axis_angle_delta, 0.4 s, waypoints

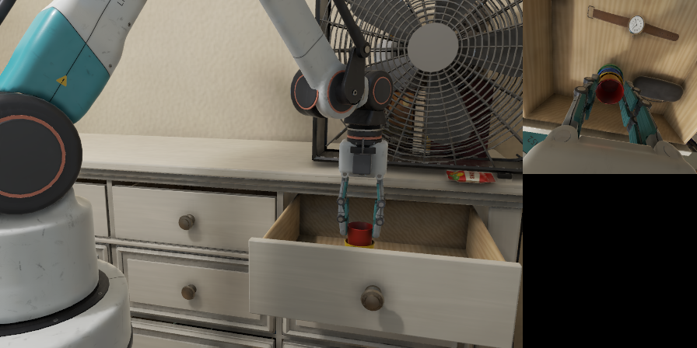R 609 98 129, 0 0 -100, 74 -67 0, 47. Camera 49 -582 415, 44 87 -22, 89 -45 0

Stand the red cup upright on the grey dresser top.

position: -1.1 1.0 7.4; gripper: 4.3
